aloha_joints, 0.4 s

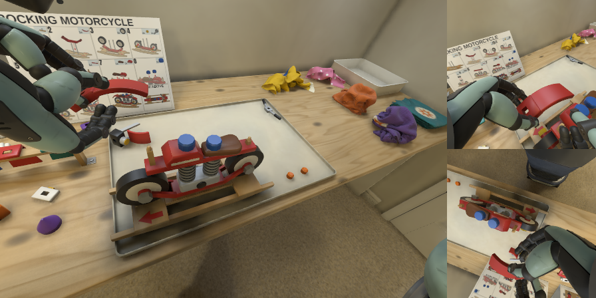R joints 168 32 -106 102 147 -102 -30, 457 -3 317, 84 -48 -26, -23 12 -97, 19, tips 13 24 105, 17 55 105, 4 55 105. L joints 104 59 -45 107 121 -94 109, 517 28 291, -26 -52 -81, -97 16 20, 30, tips 15 -18 106, 21 -60 106, 4 -60 104. Torso joints 114. Base. Head -25 31. Camera 237 -37 452, 58 -37 -73, -41 -90 13
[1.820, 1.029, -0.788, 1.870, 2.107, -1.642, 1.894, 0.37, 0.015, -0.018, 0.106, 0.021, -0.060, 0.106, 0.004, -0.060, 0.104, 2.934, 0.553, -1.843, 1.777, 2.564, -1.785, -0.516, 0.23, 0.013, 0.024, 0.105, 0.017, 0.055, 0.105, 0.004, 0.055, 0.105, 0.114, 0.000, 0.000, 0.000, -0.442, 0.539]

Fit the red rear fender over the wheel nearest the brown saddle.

[1.831, 1.016, -0.797, 1.865, 2.103, -1.646, 1.904, 0.19, 0.016, -0.047, 0.098, 0.019, -0.046, 0.102, 0.003, -0.047, 0.099, 2.933, 0.572, -1.842, 1.795, 2.558, -1.780, -0.515, 0.23, 0.012, 0.024, 0.105, 0.017, 0.054, 0.105, 0.004, 0.056, 0.105, 0.114, 0.000, -0.010, 0.000, -0.441, 0.539]
